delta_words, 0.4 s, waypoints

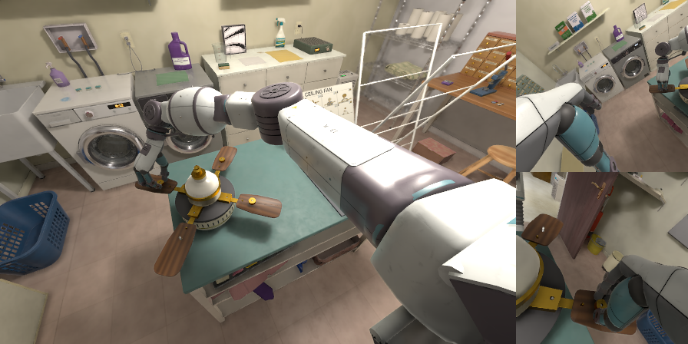R -380 567 496, -1 100 -1, -54 -2 -84, 15, tips 21 37 153, 34 72 155, 9 73 154. L -593 131 62, 0 100 0, 42 0 -91, 119, tips 21 14 152, 30 -130 154, 6 -130 154. Base. Head -25 46. Camera 689, 0 72 69, 100 0 0

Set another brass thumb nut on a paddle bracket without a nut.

R left 1 up 1 away 1 tipaway 1 cw 28 close 15t502524492i497486495m499487494 L right 1 B500500500 E500500
